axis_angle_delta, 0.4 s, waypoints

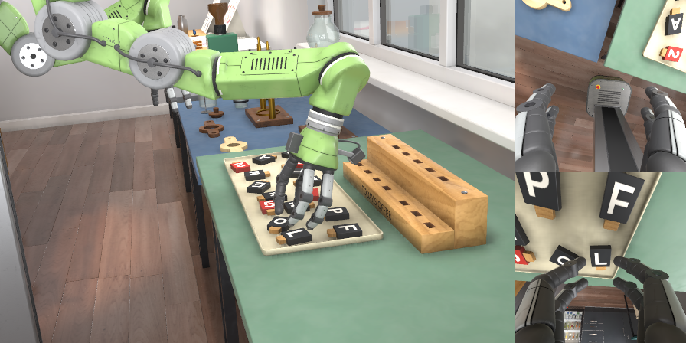R 392 -468 51, -38 1 -93, -3 -100 0, 39, tips 18 -28 147, 18 27 147, -18 28 147, -18 -28 146. L 346 168 147, 6 -5 -100, 10 -99 5, 126, tips 18 74 147, 18 -74 147, -18 -74 147, -18 74 147. Base. Camera -14 -1406 460, 33 89 -31, 93 -36 -8

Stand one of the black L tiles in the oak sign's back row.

right position: 0.0 0.0 -2.6; gripper: 3.9; thumb: 0.0 0.0 0.0; index: 0.0 0.0 0.0; middle: 0.0 0.0 0.0; ring: 0.0 0.0 0.0
left position: 0.0 0.0 0.0
base: 0.0 0.0 0.0
